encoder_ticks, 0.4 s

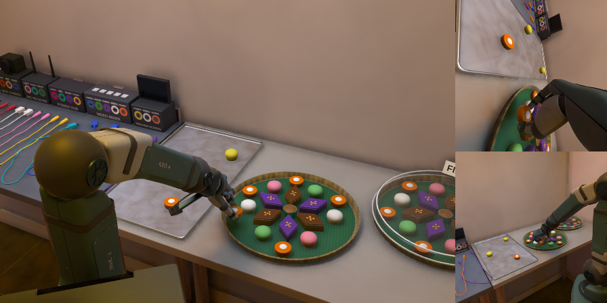R joints 41 -7 138 4 -43, 374 -293 59, -7 -48 -87, 99 -15 0, 18, tips 16 24 124, 15 69 125, 7 44 68. Torso joints 477. Base. Camera -579 -85 849, 82 -17 -54, -22 -97 -3
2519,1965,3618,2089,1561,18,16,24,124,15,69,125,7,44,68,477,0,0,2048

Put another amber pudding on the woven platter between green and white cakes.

2533,1974,3622,2071,1560,3,16,27,123,15,67,124,7,44,68,477,0,0,2048
